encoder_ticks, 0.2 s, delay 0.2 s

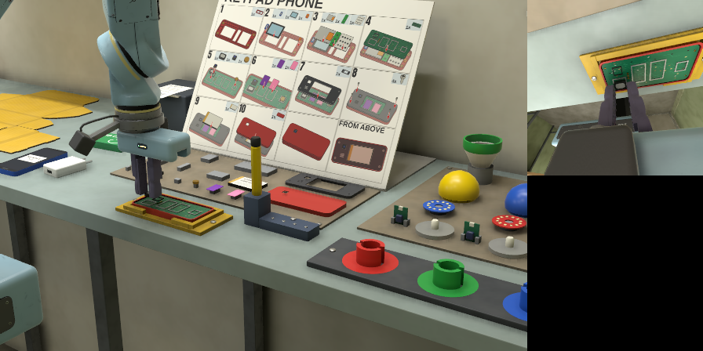R joints 48 36 47 136 -67 36 36, 404 -69 34, 0 -1 -100, 1 -100 1, 16. Torso joints 525. Base. Camera -332 -830 421, 76 56 -34, 59 -81 -2
2597,2458,2577,3593,1289,2455,2458,16,525,0,0,2048

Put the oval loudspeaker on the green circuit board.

2588,2463,2565,3596,1276,2442,2476,15,525,0,0,2048
